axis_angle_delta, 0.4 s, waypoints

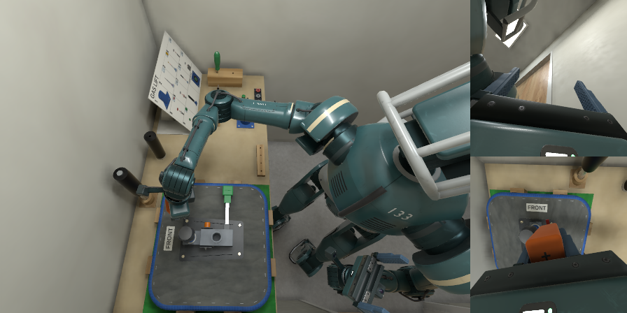R 523 -301 269, 21 -7 -98, -36 -93 -1, 42. L 227 157 421, -6 11 99, 95 31 2, 110. Base. Camera 495 -66 964, -29 -35 -89, -81 59 3

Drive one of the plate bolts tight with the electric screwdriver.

right position: 0.1 0.0 -0.2; rotation: -0.09 -0.76 -0.64 0.4; gripper: 3.2
left position: 0.0 0.0 0.0; rotation: 0.65 -0.76 0.05 0.1
base: 0.0 0.0 0.0
